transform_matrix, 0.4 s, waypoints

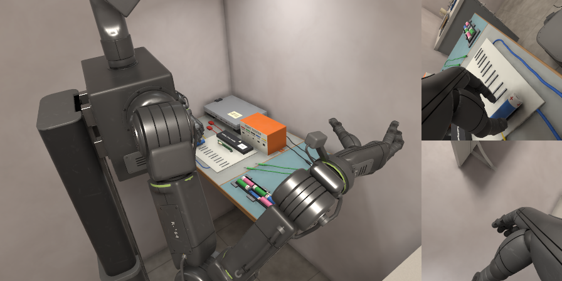R 395 -365 502, 61 78 13, 79 -60 -9, 81, tips 13 -10 103, 18 89 104, 3 90 105, -11 90 102, -24 88 86. L 333 506 38, 20 3 -98, -19 98 0, 16, tips 12 -19 105, 13 -60 105, 5 -36 62, -8 -34 56, -18 -33 50. Base. Camera -10 -726 805, 27 81 -52, 92 -38 -12
right matrix: -0.011 0.794 0.608 0.395 -0.158 -0.602 0.783 -0.365 0.987 -0.088 0.132 0.502; gripper: 0.081; thumb: 0.013 -0.010 0.103; index: 0.018 0.089 0.104; middle: 0.003 0.090 0.105; ring: -0.011 0.090 0.102; little: -0.024 0.088 0.086
left matrix: -0.962 -0.189 0.196 0.333 -0.186 0.982 0.035 0.506 -0.199 -0.003 -0.980 0.038; gripper: 0.016; thumb: 0.012 -0.019 0.105; index: 0.013 -0.060 0.105; middle: 0.005 -0.036 0.062; ring: -0.008 -0.034 0.056; little: -0.018 -0.033 0.050
base: 0.000 0.000 0.000

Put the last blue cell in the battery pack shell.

right matrix: -0.011 0.794 0.608 0.395 -0.159 -0.601 0.783 -0.365 0.987 -0.088 0.133 0.502
left matrix: -0.962 -0.190 0.196 0.332 -0.187 0.982 0.035 0.506 -0.199 -0.003 -0.980 0.020; gripper: 0.013; thumb: 0.012 -0.023 0.105; index: 0.013 -0.057 0.105; middle: 0.005 -0.037 0.062; ring: -0.008 -0.034 0.055; little: -0.018 -0.033 0.049
